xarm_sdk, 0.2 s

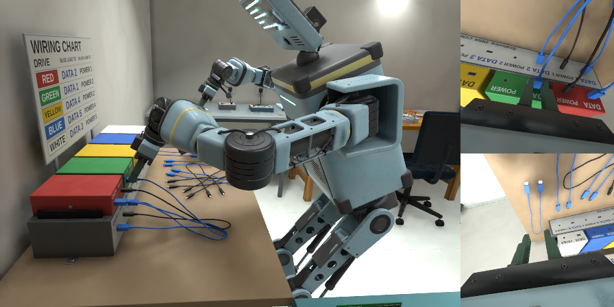R 454 -386 1011, 51 0 -86, -1 100 0, 28. L 631 157 932, 48 1 -88, 0 100 1, 16. Base. Camera 458 948 1288, -11 -93 -34, -99 10 5
right.set_servo_cartesian([454.2, -386.2, 1011.4, 180.0, 30.4, -179.6])
right.set_gripper_position(218)
left.set_servo_cartesian([631.2, 157.3, 932.4, 179.4, 28.9, 179.7])
left.set_gripper_position(122)
base.move(0.0, 0.0, 0.0)

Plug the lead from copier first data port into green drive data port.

right.set_servo_cartesian([454.2, -386.2, 1011.5, 180.0, 30.4, -179.6])
left.set_servo_cartesian([630.2, 157.3, 932.4, 179.4, 28.9, 179.7])
left.set_gripper_position(215)
